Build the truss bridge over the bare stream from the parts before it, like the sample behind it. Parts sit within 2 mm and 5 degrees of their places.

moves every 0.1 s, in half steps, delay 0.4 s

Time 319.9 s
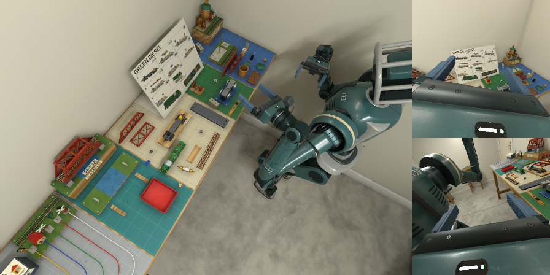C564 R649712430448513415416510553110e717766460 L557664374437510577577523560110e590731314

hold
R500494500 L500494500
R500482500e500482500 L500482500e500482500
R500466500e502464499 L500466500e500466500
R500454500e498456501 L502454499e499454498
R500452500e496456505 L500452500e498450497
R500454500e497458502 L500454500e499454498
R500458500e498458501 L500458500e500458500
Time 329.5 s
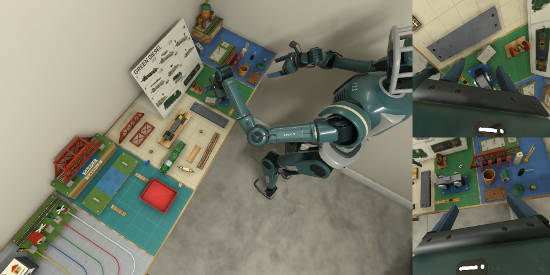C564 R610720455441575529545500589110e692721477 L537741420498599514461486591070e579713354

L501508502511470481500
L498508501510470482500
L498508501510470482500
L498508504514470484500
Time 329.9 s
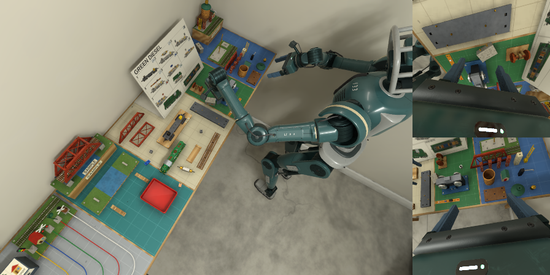C564 R610720455441575529545500589110e692721477 L537743420510597521439489579070e579712355

L497510502516470485500
L497510502516470485500
L495512503515470486500
L495512503516470487500
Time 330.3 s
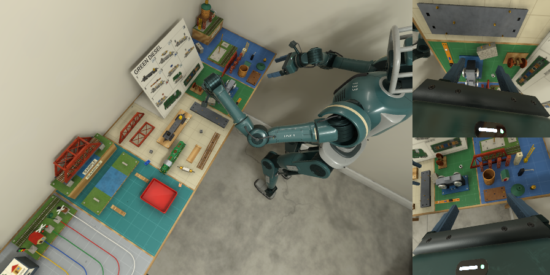C564 R610721455441575529545500589110e693721477 L537744421517593532421493561070e580715354

L495512503518470491500
L493512504518470491500
L493512504518470491500
L495510503516476495500
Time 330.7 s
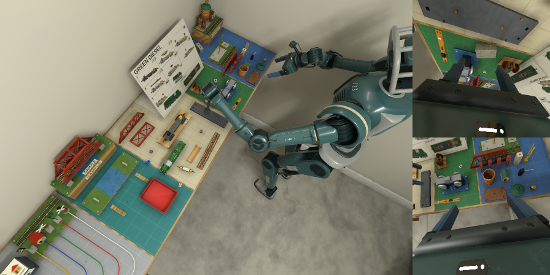C564 R610721455441575529545500589110e693721477 L536747421518586547409497540070e582719350

L497508502512484497500
L498504501506492498500
hold
hold
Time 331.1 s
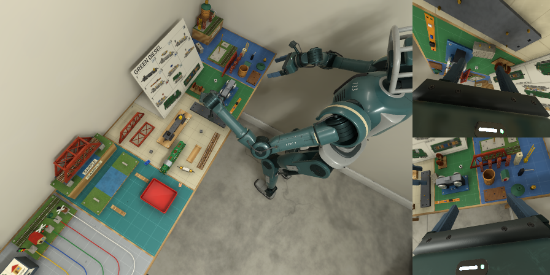C564 R610721455441575529545500589110e693721477 L535750422511578562402500518070e586725345

L501516509
L503532519
L504542524501500497500
L501542521
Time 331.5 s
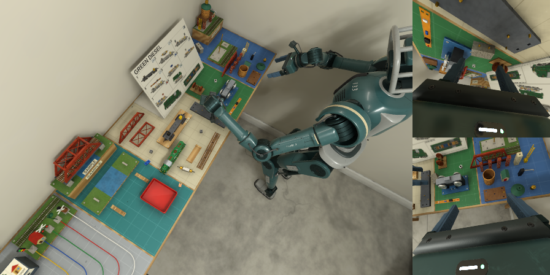C564 R610721455441575529545500589110e693721477 L535750422508575565401500513070e588728343

L500538514
L502530506
L501516502
L500506500
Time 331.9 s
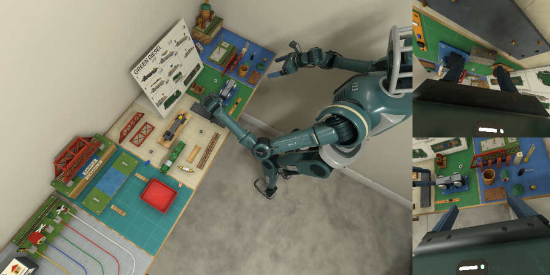C564 R610721455441575529545500589110e692721477 L535758426509575565401501513070e589729346

hold
hold
L500500500500500500480
hold
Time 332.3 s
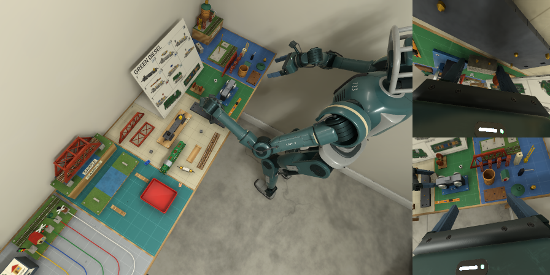C564 R610721455441575529545500589110e692721477 L535763428509575565401501513070e590731347

hold
hold
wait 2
L502496499500500500492
L503476498
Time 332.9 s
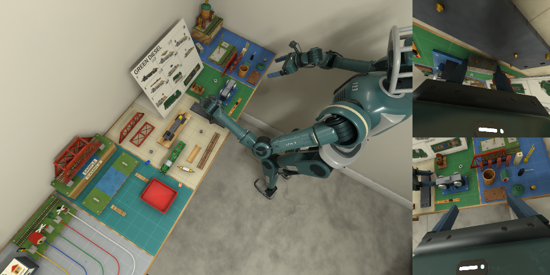C564 R610721455441575529545500589110e692721477 L535763428509575565401501513056e590731347

L506452494
L517434479
L530422466
L536420460
L535426463
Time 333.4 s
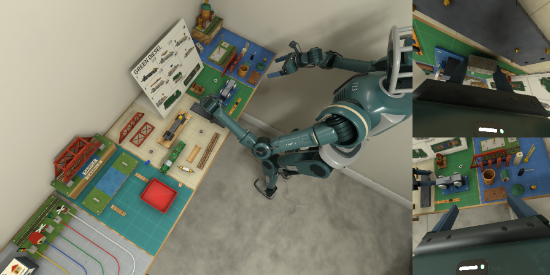C564 R610721455441575529545500589110e692721477 L536759427509575565401501513055e590730347

L526444471
L517462479
L510480489
hold
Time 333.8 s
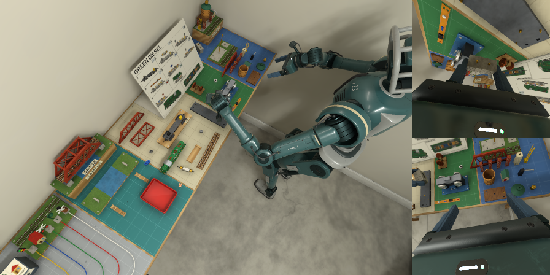C564 R610721455441575529545500589110e692721477 L542743420508575565401501512055e589728338

hold
hold
B501501501
B505504503
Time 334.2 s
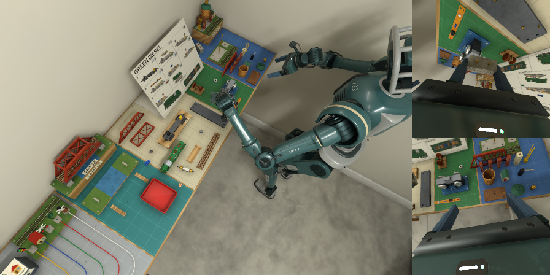C564 R610721455441575529545500589110e693721477 L545735416509575565401501513055e589726333

L498500501 B510509506
B516514509
B521518513
B526522516
B530526518
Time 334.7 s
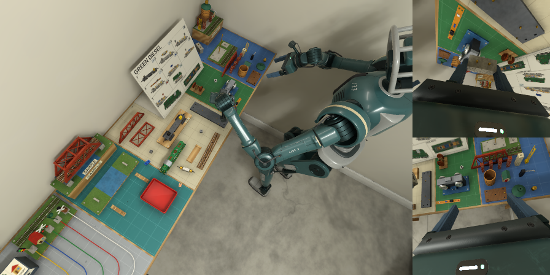C564 R608720455441575529544500590110e691721477 L543735415508575565401501512055e588726333

B533528520
B535531522
B538534524
B541536525
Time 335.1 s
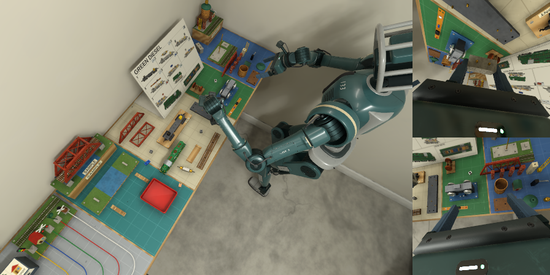C564 R592720452440575526540500592110e676721478 L529735411506575566400501508055e578726330

B543538526
B543538527
B543538527
B542537526
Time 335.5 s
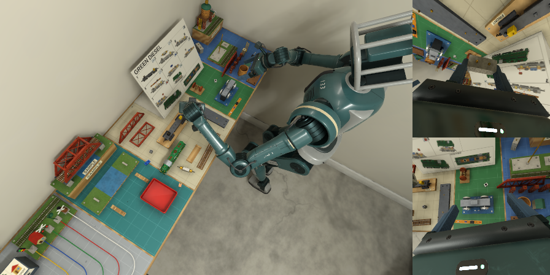C564 R566720447438575522534500594110e649721479 L506735401501575566400501501055e561726324

B540536525
B539534524
B536532523
B533529521
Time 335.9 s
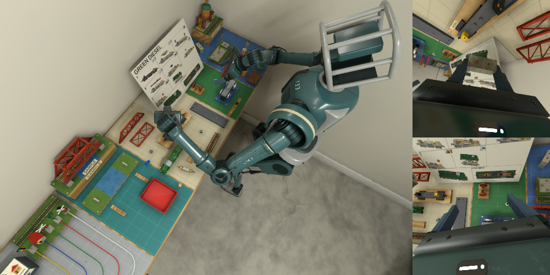C564 R535721438436575517526500597110e615721477 L479735387496575566400501492055e541726316

B529525518
B526522515
B521518513
B516514510
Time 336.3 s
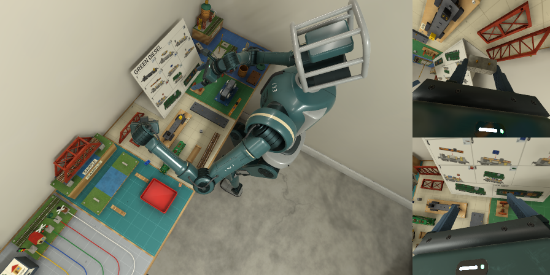C564 R508721428435575512519500598110e585721473 L456735373491575565401501485055e523726306

B511509507
B506505504
hold
hold
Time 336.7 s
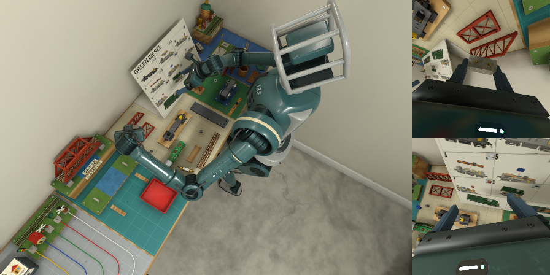C564 R492721421435575509514500599110e565721469 L443736364488575565402501481055e511726299

hold
hold
hold
hold
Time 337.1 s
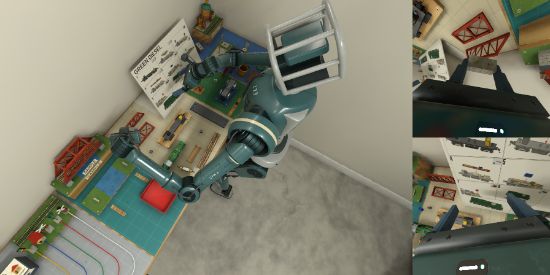C564 R489721420435575509513500599110e559721467 L440735362487575565402501480055e508726297

L504498488493504500500
L508496476484508498500
L510494465476510496500
L512494456470512498500
L509496451468514499500
